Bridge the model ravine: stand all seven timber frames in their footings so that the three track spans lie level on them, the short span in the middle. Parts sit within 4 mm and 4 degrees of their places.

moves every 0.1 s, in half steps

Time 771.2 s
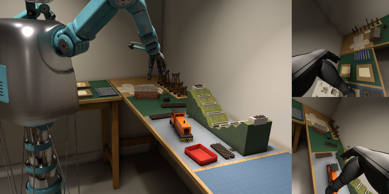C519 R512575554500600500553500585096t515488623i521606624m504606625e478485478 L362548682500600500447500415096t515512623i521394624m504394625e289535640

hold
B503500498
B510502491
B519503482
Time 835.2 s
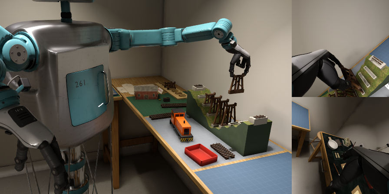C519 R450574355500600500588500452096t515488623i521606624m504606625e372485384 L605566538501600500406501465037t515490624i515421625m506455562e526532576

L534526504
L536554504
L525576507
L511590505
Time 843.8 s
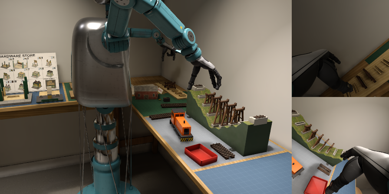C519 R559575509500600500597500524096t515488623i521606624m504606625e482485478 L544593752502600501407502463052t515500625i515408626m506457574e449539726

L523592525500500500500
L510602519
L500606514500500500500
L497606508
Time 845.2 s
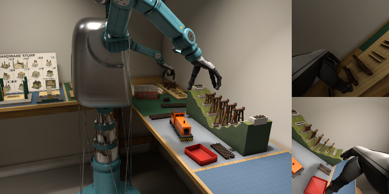C519 R559575509500600500597500524096t515488623i521606624m504606625e482485478 L545631756501600501407501463052t515500625i515408626m506457574e462556720

L500516498
L500522498498502502500t500496500i500504500
L500522500t500496500i500505500
L500518500t500496500
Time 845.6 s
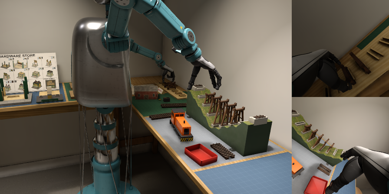C519 R559575509500600500597500524096t515488623i521606624m504606625e482485478 L545635756500600500407500464045t515495625i515413626m506457574e464559718

L500510500t500496500i500505500
Lt500496500i500505500
Lt500496500i500505500
Li500505500
Li500504500
Lt500492499i500508499m500500497
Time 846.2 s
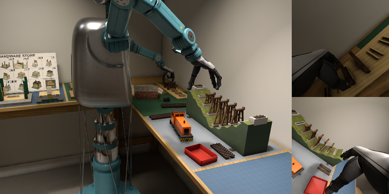C519 R559575509500600500597500524096t515488623i521606624m504606625e482485478 L545636756500600500407500464038t515491625i515419626m506457574e464560717

L500498500t501487499i501512498
L500484500m500500497e497484508
L500466498t501485499i501514499m500500497
L499438488m500500497
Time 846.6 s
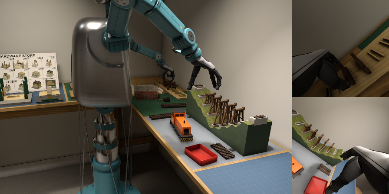C519 R559574509500600500597500524096t515488623i521606624m504606625e482484477 L545634756500600500407500464037t515490624i515420625m506457571e463557719

L499420472m500500497
L505420446
L514432421i501514498m500500497
L519446406
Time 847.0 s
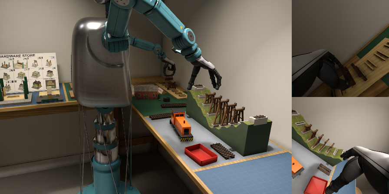C519 R558574509500600500597500524096t515488623i521606624m504606625e482485477 L546617745500600500407500464037t515490624i515420626m506457567e456548724

L524456402m500500497
L526462400
L526464398
L527466396m500499499e531494494
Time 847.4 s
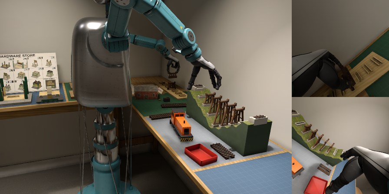C519 R559575509500600500597500524096t515488623i521606624m504606625e482485477 L551609725500600500407500464037t515490624i515421625m506457564e457547724

L527468396
L527470396
L528470399
L528472399500502502500
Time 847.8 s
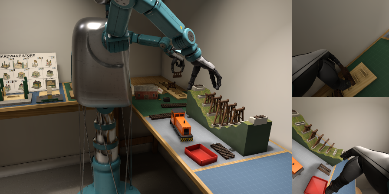C519 R559575509500600500597500524096t515488623i521606624m504606625e482484478 L557602703500600500407500464037t515490624i515421625m506456563e466547721

L529474397
L529474397e564500468
L529474397e567496462
L529476397
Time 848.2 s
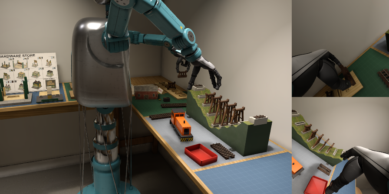C519 R559575509500600500597500524096t515488623i521606624m504606625e482484478 L562597684499600500406499465037t515490624i515421625m506456563e479547714

L529478397
L531478397
L531480395
L531482395e563492433
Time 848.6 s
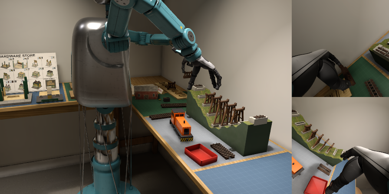C519 R559574509500600500597500524096t515488623i521606624m504606625e482484478 L569592659499600500406499465037t515490624i515421625m506456563e494548701

L531484395e559490427
L531486397e556492420
L531490397e551494413
L533494395500502498500e545494409
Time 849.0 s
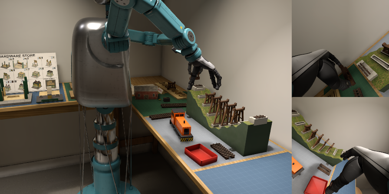C519 R559575509500600500597500524096t515488623i521606624m504606625e482484478 L576589637499600500406499465037t515490624i515421625m506456563e506546684

L533500395t500485499m500499499e538494404
L532514399
L531528407
L524550432e513506425
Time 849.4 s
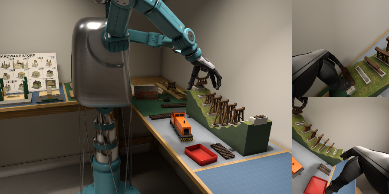C519 R559575509500600500597500524096t515488623i521606624m504606625e482484478 L583591615499600500406500466038t515490624i515421625m506455563e512546663

L517562462e506508452
L510554487e498514480
L502538496
L500520500
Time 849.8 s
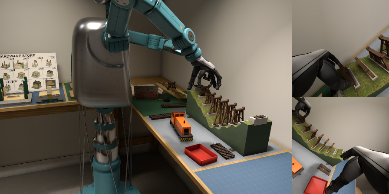C519 R559574509500600500597500524096t515488623i521606624m504606625e482484478 L585601610500600500406500466038t514490624i515421625m506455563e513548656

hold
hold
hold
hold
L500502500
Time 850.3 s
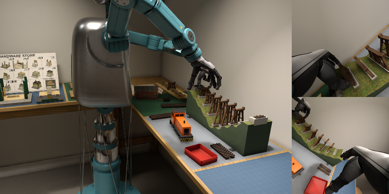C519 R559575509500600500597500524096t515488623i521606624m504606625e482484478 L585603610500600500406500466038t514490624i515421625m506455563e513549657

L500504500
L500508500
L500510500
L500510500
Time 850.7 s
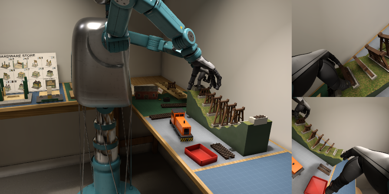C519 R559575509500600500597500524096t515488623i521606624m504606625e482484478 L585605610500600500406500466038t514490624i515421625m506455563e512550656

L500508500
L500508500
L500508500
L500510500
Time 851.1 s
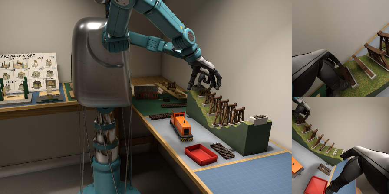C519 R559575509500600500597500524096t515488623i521606624m504606625e482484478 L585606610500600500406500466038t514490624i515421625m506455563e512551656

L500510500
L500508500
hold
hold
hold
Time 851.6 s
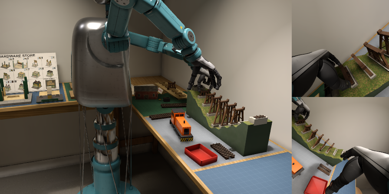C519 R559575509500600500597500524096t515488623i521606624m504606625e482484478 L585608610500600500406500466038t514490624i515420626m506455563e512551656

L500500500t500493500i501507500
Lt500501500i500501500
Li500499500
Lt500501500i500498500
Lt500502500i500498500
L500494500t500502500i500497500
L500480500t500507500i500491500m500501504
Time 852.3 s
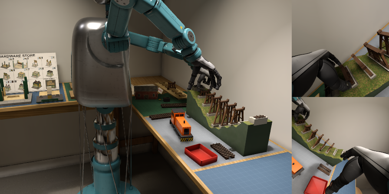C519 R559575509500600500597500524096t515488623i521606624m504606625e482484478 L585607610500600500406500466043t514494624i515416626m506455563e512551656

L502466504t500507500i500490500m500502507
L505458529t500504500m500502507
L507456557t501501500m500500506
L506464585m500500505e493476574
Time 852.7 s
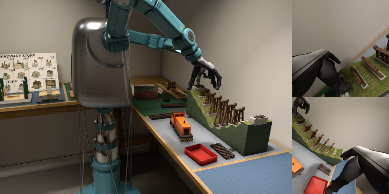C519 R559575509500600500597500524096t515488623i521606624m504606625e482484478 L586598618500600500406500466052t515499624i515408626m506457571e512548662

L504474601
L501484609m500500502
L499490611
L499496611
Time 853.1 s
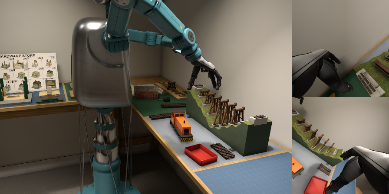C519 R559575509500600500597500524096t515488623i521606624m504606625e482484478 L586595641500600500406500466052t515499625i515408626m506457574e508545679

L497500610e467494571
L495502610e464492568
L492502612
L490508612
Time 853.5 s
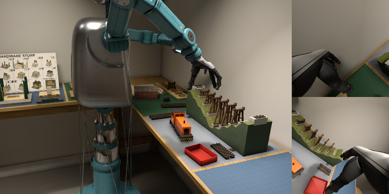C519 R559575509500600500597500524096t515488623i521606624m504606625e482484478 L585595665500600500406500466052t515499625i515408626m506457574e500545694

L489512609
L485514609
L481518606500498500500e456500547
L475522606e454500545
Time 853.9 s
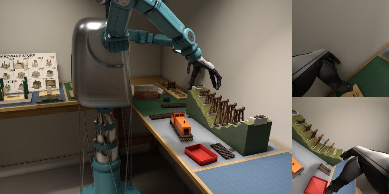C519 R559575509500600500597500524096t515488623i521606624m504606625e482484478 L582599688500600500406500465052t515499625i515408626m506457574e491546705

L471524605e455502541
L467530603
L464534598
L458538596
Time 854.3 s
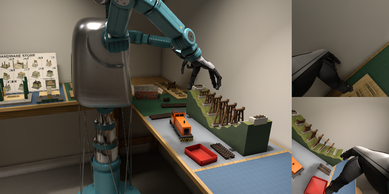C519 R559575509500600500597500524096t515488623i521606624m504606625e482484478 L574605709500600500406500465052t515499625i515408626m506457574e481547713

L454540593
L451544589
L449546587
L446550582
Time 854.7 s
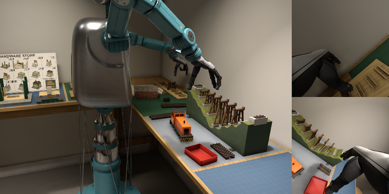C519 R559575509500600500597500524096t515488623i521606624m504606625e482484478 L564615728500600500406500465052t515499625i515407626m506457574e471550718

L444552578500498500500e462504516
L446552566
L449546552
L460536529
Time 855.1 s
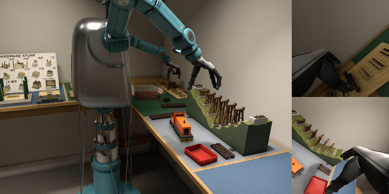C519 R559575509500600500597500524096t515488623i521606624m504606625e482484478 L553625741500600500407500464052t515499625i515407626m506457574e464551721

L474524513
L490514503
hold
L500500500
hold
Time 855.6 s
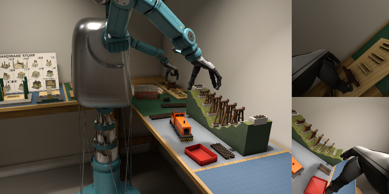C519 R559575509500600500597500524096t515488623i521606624m504606625e482484478 L550628742500600500407500464052t515499625i515407626m506457574e462552721

hold
hold
L500508500t500496500i500504500
L500518500
L500524500t500496500
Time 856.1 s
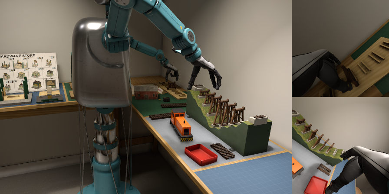C519 R559575509500600500597500524096t515488623i521606624m504606625e482484478 L550630742500600500407500464047t515496625i515411626m506457574e462553721

L500522500t500496500i500503500
L500516500t500496500i500503500
L500510500t500496500i500504500
Lt500496500i500503500
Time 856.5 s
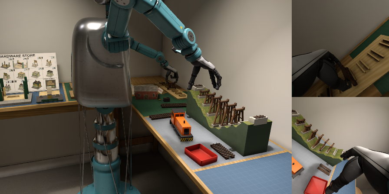C519 R559575509500600500597500524096t515488623i521606624m504606625e482484478 L550633742500600500407500464041t515492625i515415626m506457574e463555720

Lt500496500i500504500
Lt500496500i500504500
Li500504500
Lt500497500
L500498500t501492499i501508499m500500497
L500486500t501487499i501512499
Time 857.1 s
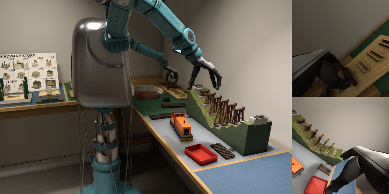C519 R559575509500600500597500524096t515488623i521606624m504606625e482484478 L550633742500600500407500464036t516489624i515418625m506457572e463555720

L500474496m500500497
L500466480500496500500t500486499i501514499m500500497
L501464456500490500500m500500497
L508456431500484500500m500500497
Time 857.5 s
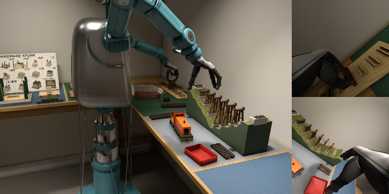C519 R559574509500600500597500524096t515488623i521606624m504606625e482484478 L551625736500600500408500460036t515488624i515418625m506456569e461552721

L514446415500480502500
L523438412500478500500m500500497
L528434415500478500500
L532432417498478500500m500500497e544486487
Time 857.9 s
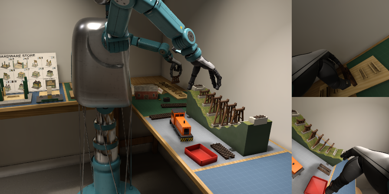C519 R559575509500600500597500524096t515488623i521606624m504606625e482484478 L556612717500600500416500446036t515488624i515419626m506456565e463550721

L536428422498478502500
L537426426500480502500
L541424428500480500500m500499499
L542424433500478500500
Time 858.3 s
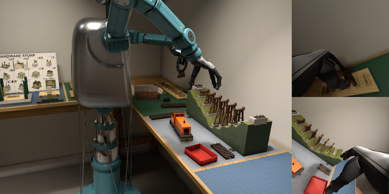C519 R559575509500600500597500524096t515488623i521606624m504606625e482484478 L564596702500600500425500434036t515488624i515419626m506456564e476547716

L544422433500478502500
L544422433500478502500e575468449
L542424433500480500500e571464444
L536434436502480500500e563466443
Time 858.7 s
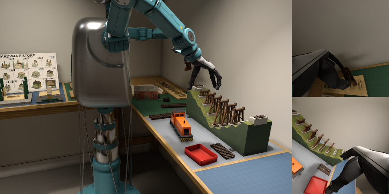C519 R559574509500600500597500524096t515488623i521606624m504606625e482484478 L572582689500600500435499424036t515488624i515419625m506455563e491541706

L528446439502482500500
L516466452500488500500
L506484466500494500500
hold
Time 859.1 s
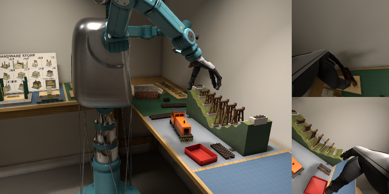C519 R559575509500600500597500524096t515488623i521606624m504606625e482484478 L576574678499600500443500418036t515488624i515419626m506455563e500537697

L500500496
hold
hold
B500499499
B500495493
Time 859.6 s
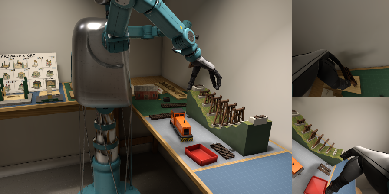C519 R559574509500600500597500524096t515488623i521606624m504606625e482484478 L576574678500600500443500418036t515488624i515419626m506455563e500537696

Lt502485498m500499499 B501488482
L500500496 B501479468
B501470455
B500462445
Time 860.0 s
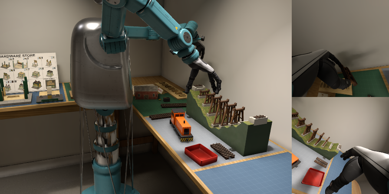C519 R553574491500600500599500515096t515488623i521606624m504606625e474484467 L585574658499600500436500424036t516488624i515418626m506455562e512537682

B500457437
Lt500487499 B500453430
B500451426
B499450426
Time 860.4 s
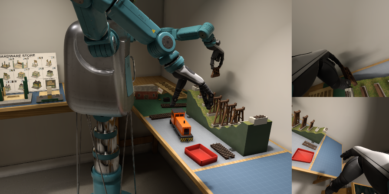C519 R534575450500600500600500494096t515488623i521606624m504606625e451484443 L600574607499600500421500439037t516488624i515418626m506454562e533537646

B499451427
B500454431
B500458437
B500464446
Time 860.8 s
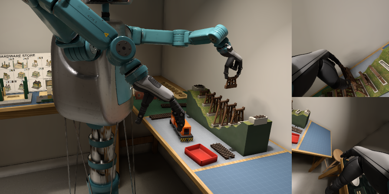C519 R506575413500600500596500473096t515488623i521606624m504606625e424484424 L604574553500600501410500457037t516488624i515418626m506454562e547537606

B500471456
L500500504498500500500 B501479468
B501487481
hold
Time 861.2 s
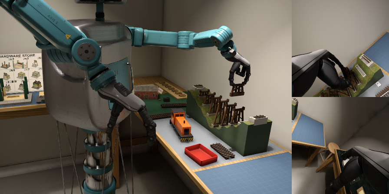C519 R489575398500600500593500463096t515488623i521606624m504606625e409484418 L601574526500600500406500466037t516488624i515418626m506454562e550537585

hold
hold
hold
hold
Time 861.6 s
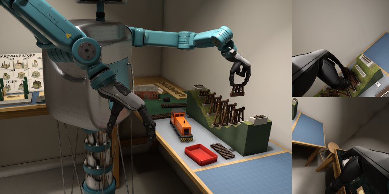C519 R490574399500600500593500463096t515488623i521606624m504606625e409484418 L602574527500600500406500466037t516488624i515418626m506454562e550537586

hold
hold
L514500504
L530504504500502500500
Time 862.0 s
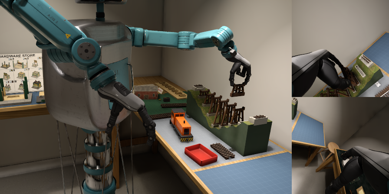C519 R490574399500600500593500463096t515488623i521606624m504606625e409484418 L603574527500600500406500466037t516488624i515418626m506454562e550537585

L544530499
L553560494
L549582492
L537592490
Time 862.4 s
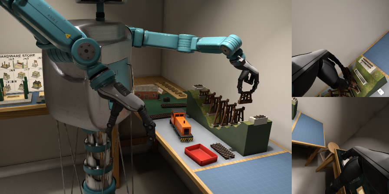C519 R490575398500600500593500463096t515488623i521606624m504606625e409484418 L611582527499600500406499467037t516488624i515418626m506454562e550541580

L523590493
L512578497498500498500
L504556498
L500536500e498510498
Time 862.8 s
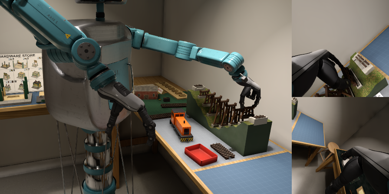C519 R490575398500600500593500463096t515488623i521606624m504606625e409484418 L616601525500600500406499467037t516488624i515418626m506454562e548549576

L500516500
hold
hold
L500500500
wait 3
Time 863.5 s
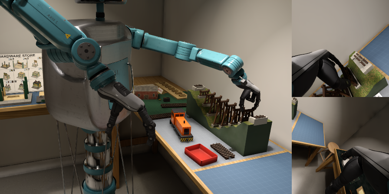C519 R490575398500600500593500463096t515488623i521606624m504606625e409484418 L616603525500600499406500467037t516488624i515418626m506454562e548549576

L500502500502500500500
L502504502504500500500
L502504502506500499500t499486498
L500504502
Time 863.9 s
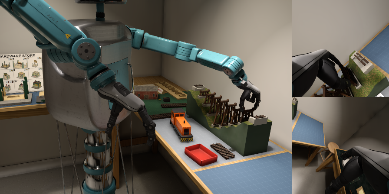C519 R490575398500600500593500463096t515488623i521606624m504606625e409484418 L616604526500600502406501467037t515488624i515418626m506454562e548549575

L500504500502500500500
hold
hold
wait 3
L500500502502500500500t502486499
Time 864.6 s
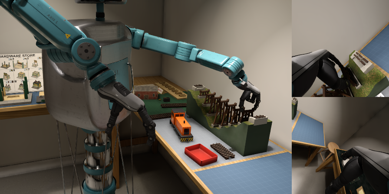C519 R490575398500600500593500463096t515488623i521606624m504606625e409484418 L616604526500600503406501467037t514488624i515418626m506454562e548549574

L502500500504500498500
L502500500506502499500
L502502500506502499500
L502502500506500499500
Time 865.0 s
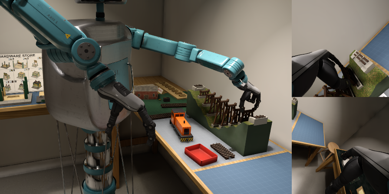C519 R490575398500600500593500463096t515488623i521606624m504606625e409484418 L617604526501600507405503468037t515488624i515418626m506454562e548549573

L500502498504500498500
hold
hold
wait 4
L500498502
